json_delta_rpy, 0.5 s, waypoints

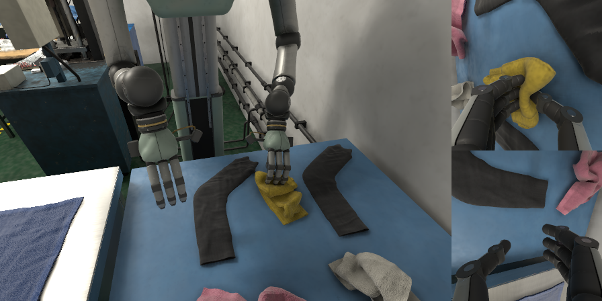R 525 -126 981, 37 6 -93, 92 14 37, 50, tips 0 -35 145, 23 32 146, 0 33 147, -23 33 146. L 435 170 867, 60 -20 -78, -79 3 -61, 11, tips 0 13 144, 23 -12 146, 0 -16 147, -23 -15 146. Base. Camera 898 -68 1378, -77 15 -62, 21 98 -2

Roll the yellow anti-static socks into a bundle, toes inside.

{"right": {"position": {"x": 0.3, "y": -0.5, "z": 0.0}, "rotation": {"roll": 0.3, "pitch": 0.0, "yaw": -0.1}, "grip": 0.40, "thumb": {"thumb_x": 0.0, "thumb_y": -0.5, "thumb_z": -0.2}, "index": {"index_x": 0.0, "index_y": 0.6, "index_z": -0.1}, "middle": {"middle_x": 0.0, "middle_y": 0.2, "middle_z": -0.3}, "ring": {"ring_x": 0.0, "ring_y": 0.1, "ring_z": -0.1}}, "left": {"position": {"x": 1.7, "y": -0.6, "z": 2.3}, "rotation": {"roll": 1.0, "pitch": 2.5, "yaw": 0.0}, "grip": 0.00, "thumb": {"thumb_x": 0.0, "thumb_y": -9.1, "thumb_z": -4.0}, "index": {"index_x": 0.0, "index_y": 4.2, "index_z": -1.8}, "middle": {"middle_x": 0.0, "middle_y": 8.8, "middle_z": -3.0}, "ring": {"ring_x": 0.0, "ring_y": 6.1, "ring_z": -2.1}}, "base": {"forward": 0.0, "left": -0.1, "turn_left": 0.0}}
